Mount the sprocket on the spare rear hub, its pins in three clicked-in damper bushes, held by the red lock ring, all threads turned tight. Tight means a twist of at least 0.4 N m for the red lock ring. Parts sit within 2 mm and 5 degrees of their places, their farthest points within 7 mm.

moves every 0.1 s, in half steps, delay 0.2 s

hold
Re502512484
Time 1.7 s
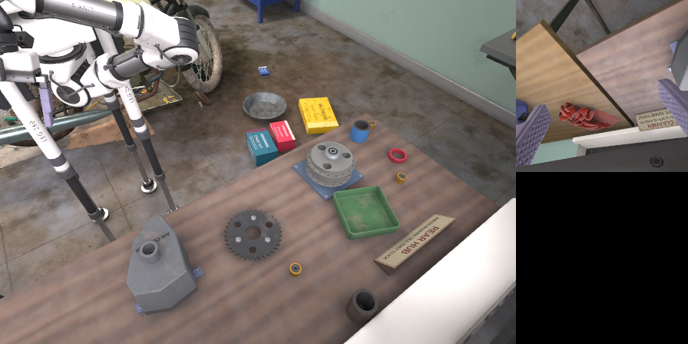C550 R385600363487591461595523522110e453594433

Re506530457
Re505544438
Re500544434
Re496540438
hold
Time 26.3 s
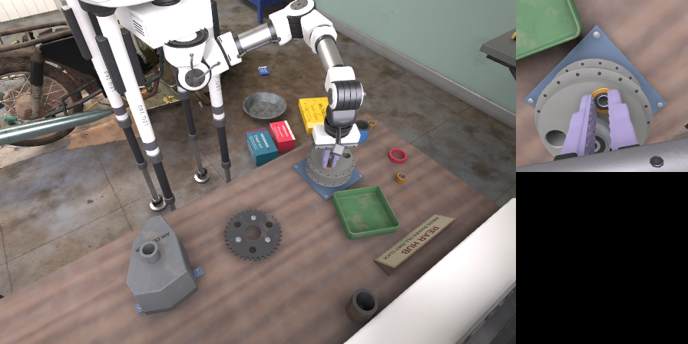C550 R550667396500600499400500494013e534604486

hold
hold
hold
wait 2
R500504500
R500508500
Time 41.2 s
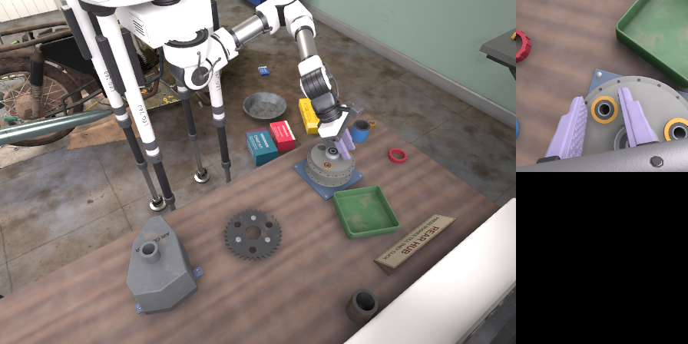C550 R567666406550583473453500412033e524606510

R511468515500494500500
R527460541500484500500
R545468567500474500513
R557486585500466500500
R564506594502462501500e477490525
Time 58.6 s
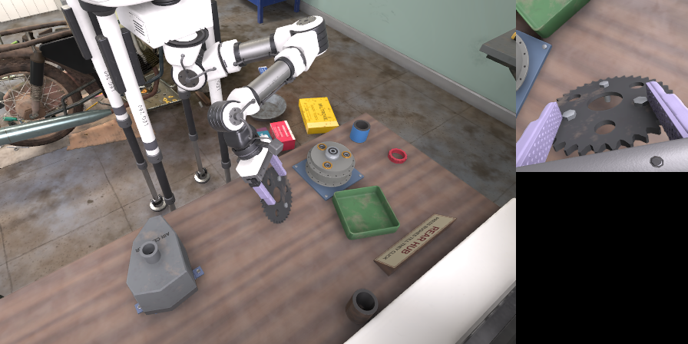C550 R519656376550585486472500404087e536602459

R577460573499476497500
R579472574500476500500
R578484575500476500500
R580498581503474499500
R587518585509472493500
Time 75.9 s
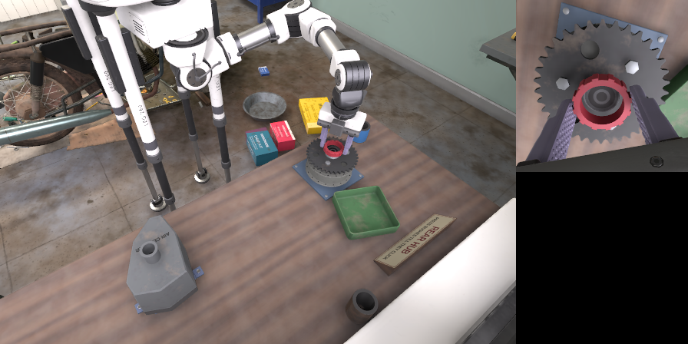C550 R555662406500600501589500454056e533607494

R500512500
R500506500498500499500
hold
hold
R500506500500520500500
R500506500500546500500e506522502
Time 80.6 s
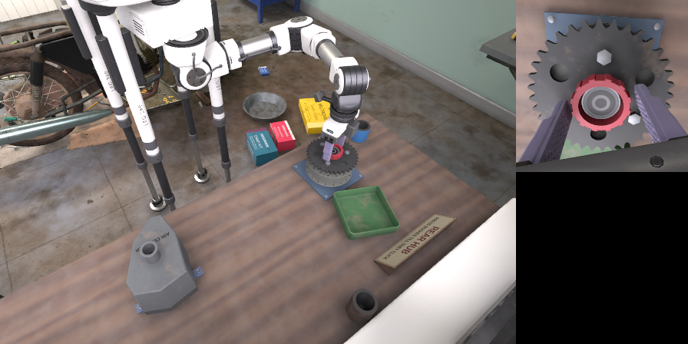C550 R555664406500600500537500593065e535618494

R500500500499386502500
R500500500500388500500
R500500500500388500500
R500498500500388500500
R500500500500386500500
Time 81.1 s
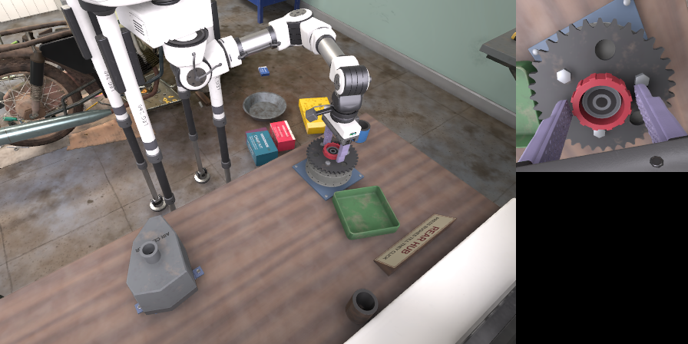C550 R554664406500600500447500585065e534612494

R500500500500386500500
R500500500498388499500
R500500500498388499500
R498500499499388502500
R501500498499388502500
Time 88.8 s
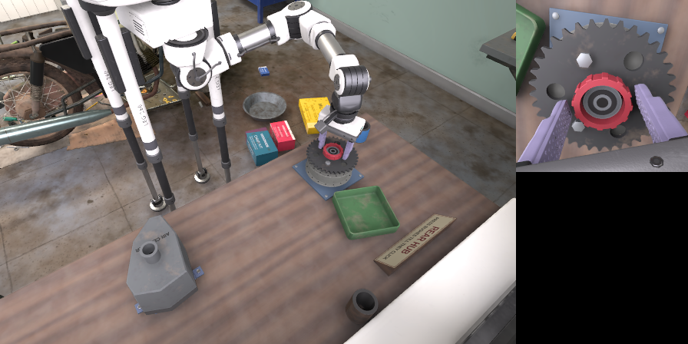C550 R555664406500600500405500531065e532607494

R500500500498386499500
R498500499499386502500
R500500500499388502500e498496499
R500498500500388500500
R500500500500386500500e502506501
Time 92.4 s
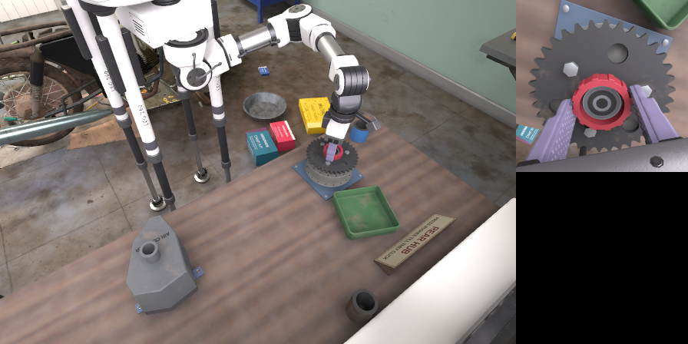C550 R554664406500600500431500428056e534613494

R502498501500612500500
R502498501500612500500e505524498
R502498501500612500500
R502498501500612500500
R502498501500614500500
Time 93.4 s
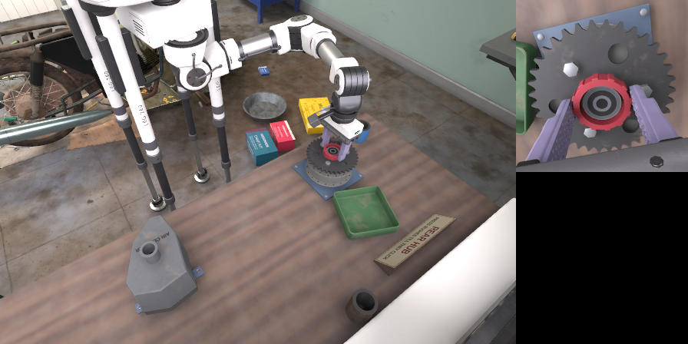C550 R554664406499600500472500596056e535619493

R502498501498614499500e496482505
R502498501498614499500
R502498501498612499500
R502498501498602499500
R502496501498584499500
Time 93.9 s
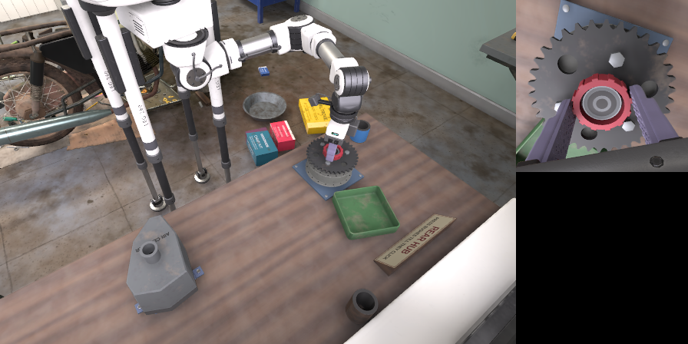C550 R554664406500600500569500573056e535619493

R502496501498554499500
R502496501498524499500
hold
hold
R502496501498500499510
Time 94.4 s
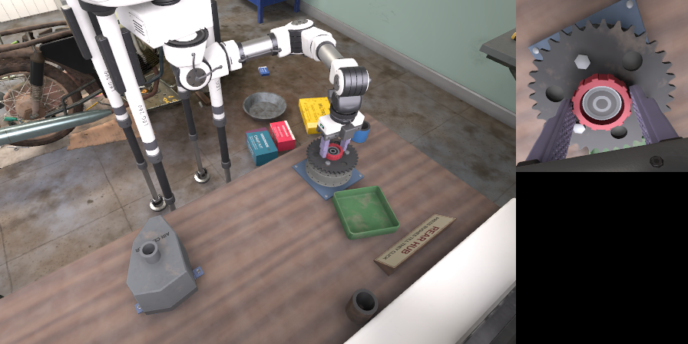C550 R554665406500600500593500537056e535621493

R502496501498500499509
hold
hold
R500500500500494500500
R498502499500472500500
R498502499500446500500
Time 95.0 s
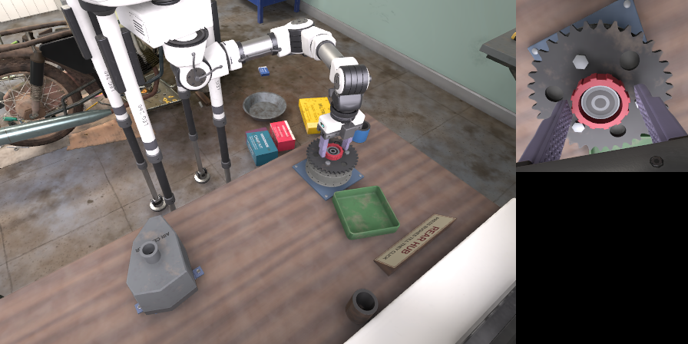C550 R555664406500600500592500538065e535621493

R500500500500418500500
R500500500500398500500
R500500500500388500500
R500500500499386502500
R500500500499388502500
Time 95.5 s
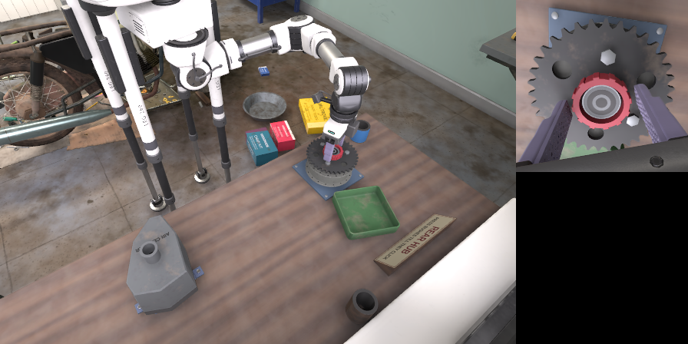C550 R554664406500600500530500595065e535617494

R500498500500388500500
R500500500500386500500
R500500500500386500500
R500500500498388499500
R500500500500388500500
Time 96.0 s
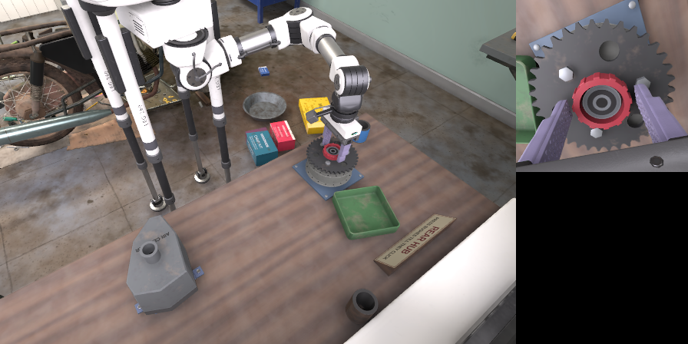C550 R555664406500600500432500574065e534612494

R500500500500388500500
R500500500500388500500
R500500500500386500500
R500498500500386500500
R498498499498388499500
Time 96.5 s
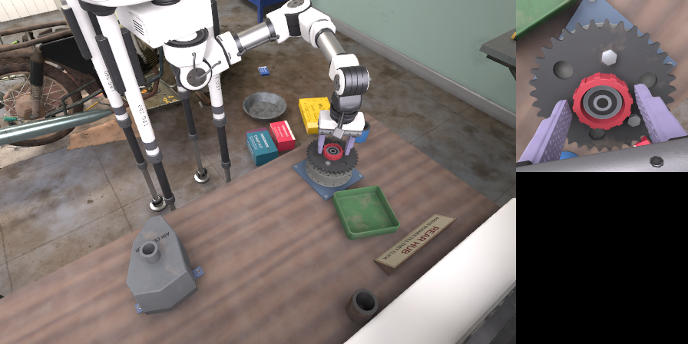C550 R555664406500600500402500478065e532605494

R500500500498388499500e497494501
R500500500500388500500
R500502500499388502500e498496499
R500500500500386500500e502506501
R500500500500386500500
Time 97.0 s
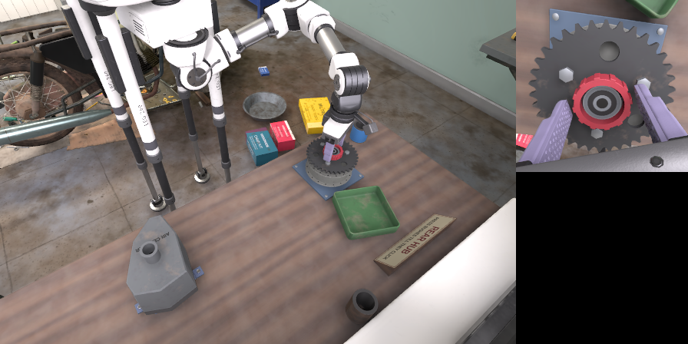C550 R555664406500600500459500409065e530601494

R500500500500388500500e501504503
R500500500500388500500e504510501
R500500500500386500500
R500498500500390500500e501502498
R500500500500408500500e504512501
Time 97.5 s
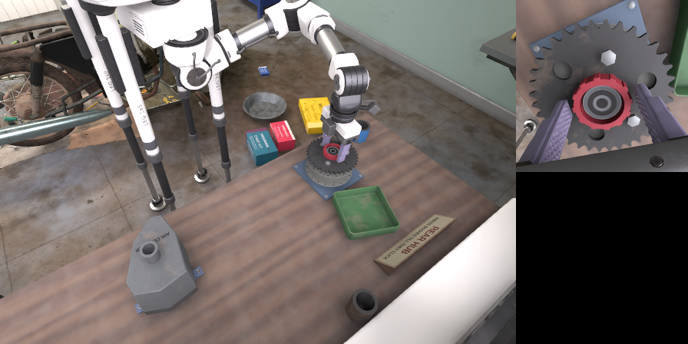C550 R555664406500600500559500419065e531601494

R502502501500430500500
R500500500500460500500
hold
R500500500500498500500
R500500500500500500482
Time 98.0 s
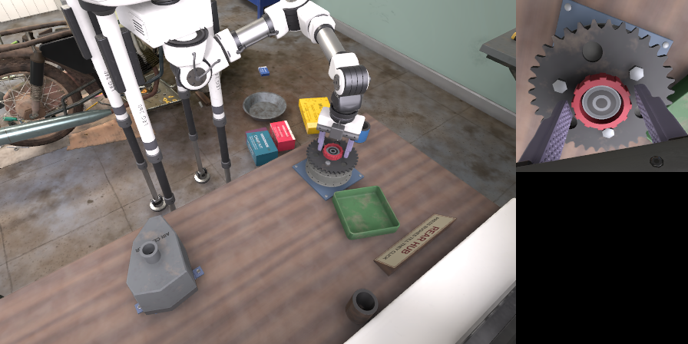C550 R554664406500600500592500461065e531602494

hold
hold
hold
hold
hold
R500500500500504500500
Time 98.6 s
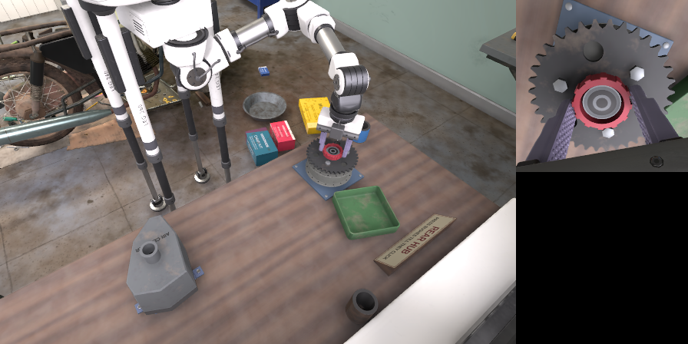C550 R554664406500600500592500461056e531602494

R500500500500520500500
R500500500500542500500
R500500500500572500500
R500500500500598500500
R500500500500610500500
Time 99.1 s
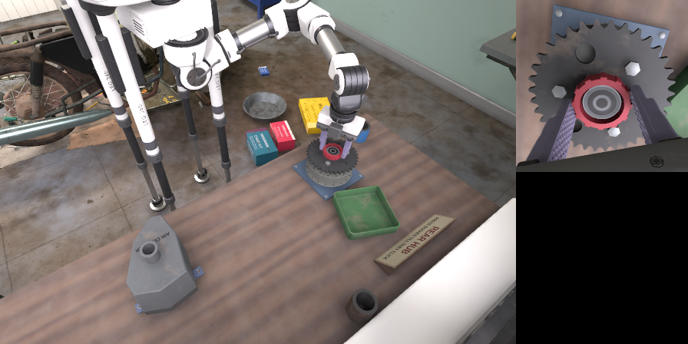C550 R554664406500600500569500428055e531604494

R500500500500612500500e508532501
R502500501500614500500
R502500501500614500500
R502500501500612500500
R500500500501612498500
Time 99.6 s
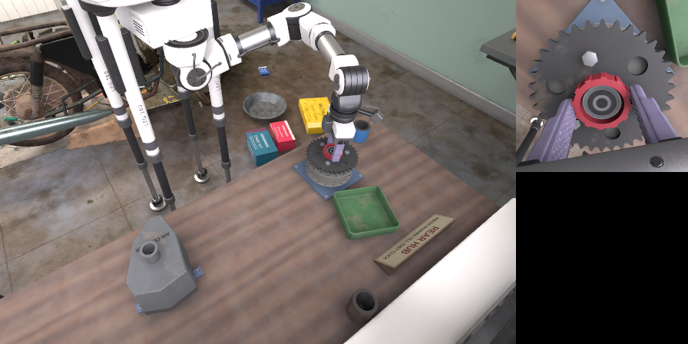C550 R554664406500600500482500402055e533611494

R502498501501612498500
R502498501501614498500
R502498501501614498500
R502498501501612498500
R502498501501614498500
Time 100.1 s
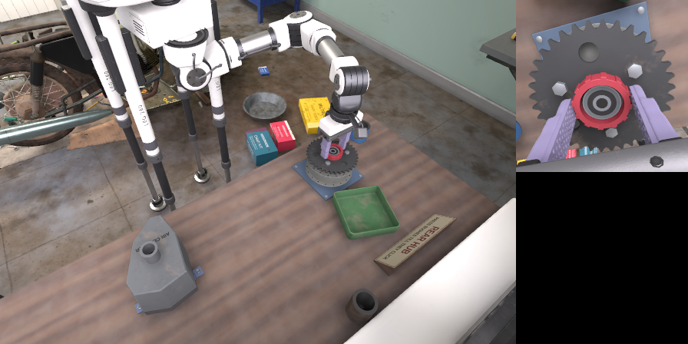C550 R554664406499600500403499475055e535617494

R502498501501618498500
R502498501500620500500
R500500500500616500500e499494504
R500500500500594500500
R500500500500568500500
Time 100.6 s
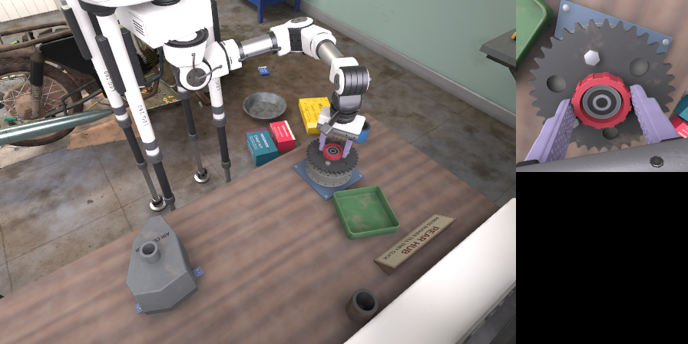C550 R554664406500600500420500560057e535619494

R500500500500538500500
R500500500500518500500
hold
hold
R498500499500506500514
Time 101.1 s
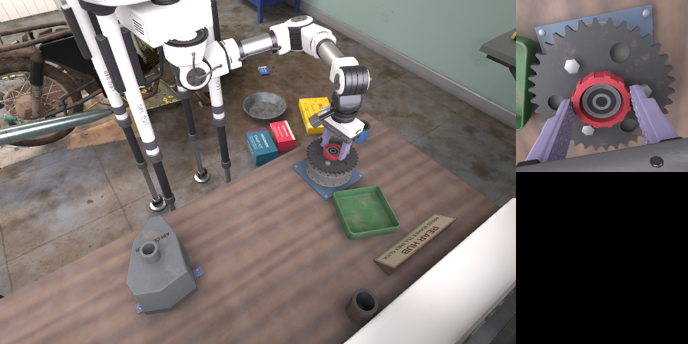C550 R555664406500600500441500580056e535619494

hold
hold
hold
hold
hold
R502494501500502500540
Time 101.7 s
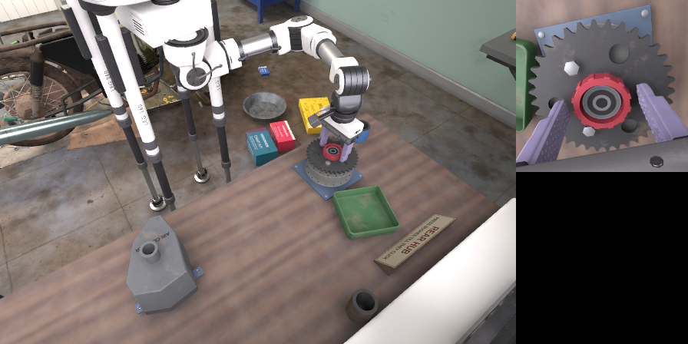C550 R554664406500600500442500582070e535619494

R502484501
R499464502
R495442502e489444502
R487428506e481426505
R478422513e479438509
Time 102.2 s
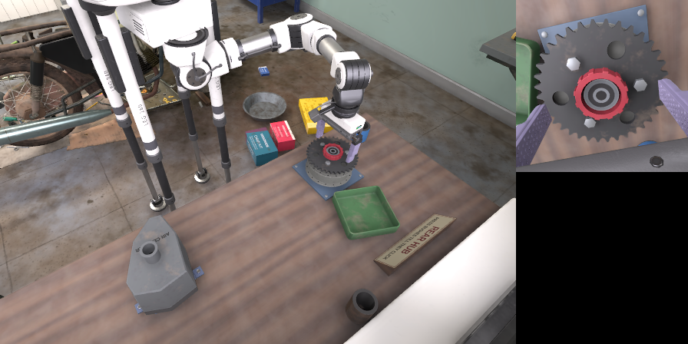C550 R554655407500600500443500582110e534613493

R470430516
R469446518
R473464515
R481478510500500500500
R490490505
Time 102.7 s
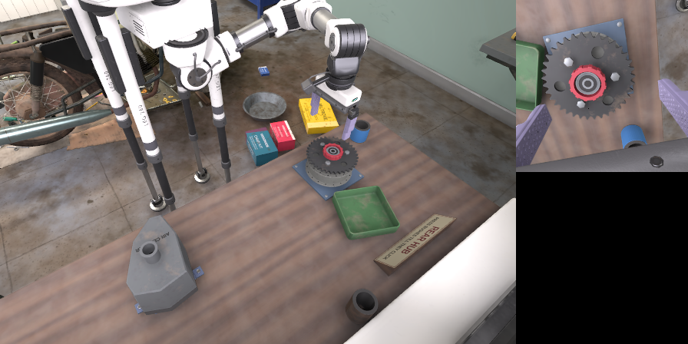C550 R547640410500600500443500582110e530602497

R495496502
hold
hold
hold
hold
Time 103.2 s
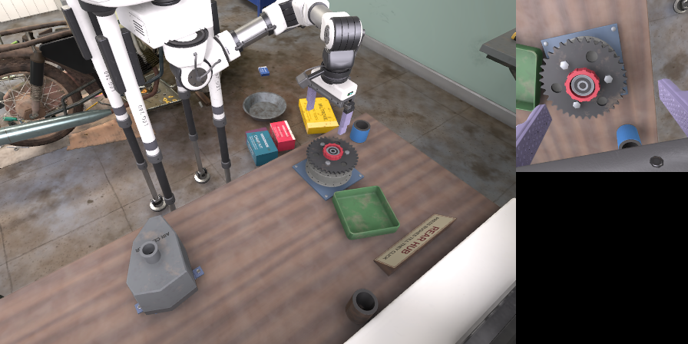C550 R546639411500600500443500582110e529601498

hold
hold
hold
hold
hold
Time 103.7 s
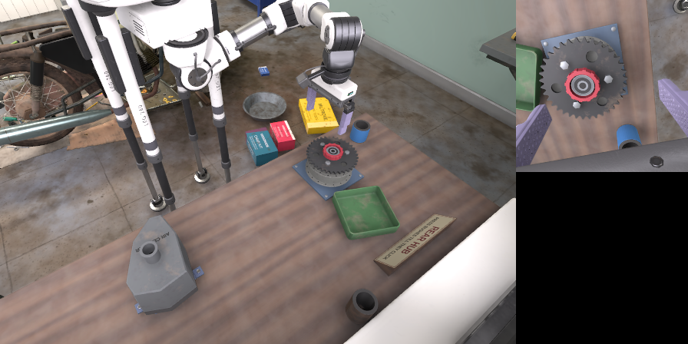C550 R546639411500600500443500582110e529601498

done
